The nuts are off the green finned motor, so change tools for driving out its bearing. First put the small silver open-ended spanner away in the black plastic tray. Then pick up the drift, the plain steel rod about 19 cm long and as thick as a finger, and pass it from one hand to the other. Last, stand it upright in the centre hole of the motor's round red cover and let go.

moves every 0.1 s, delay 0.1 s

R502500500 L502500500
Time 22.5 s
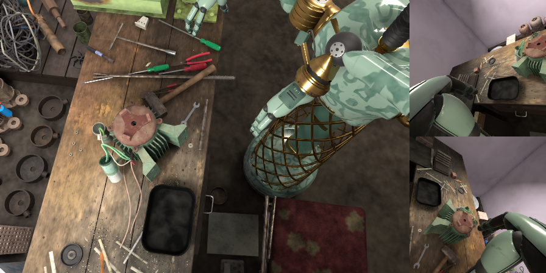C572 R504653371500600500421500439081t513490603i518589604m503590605e532647423 L537653309500600500579500561081t513510603i518411604m503411605e596604282

Rm500499500
Ri498500500m500484499
Ri496500500m500463488
R502499499i496500500m501452468
Ri497500500m502463463
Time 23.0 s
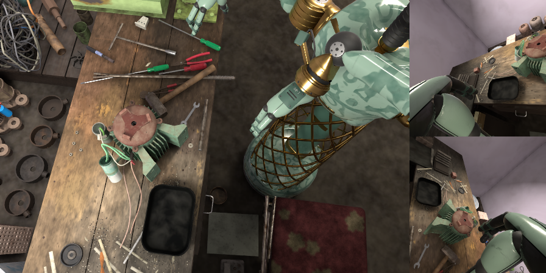C572 R504653371500600500421500439074t513490603i515589604m503563600e532647424 L537653309500600500579500561081t513510603i518411604m503411605e596604282

Rm502483472
hold
Rm500498494
Rm500500496
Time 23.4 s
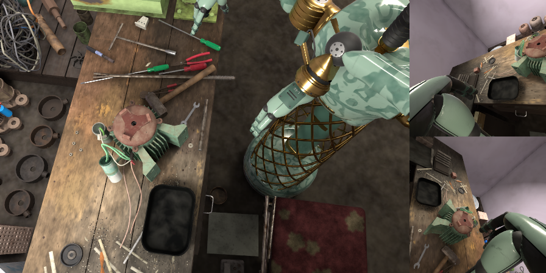C572 R504653371500600500421500439061t513490603i513589604m505537566e532647423 L537653309500600500579500561081t513510603i518411604m503411605e596604282

Lm500501500
Li498500500m500516499
Li496500500m500537488
Li496500500m501548468
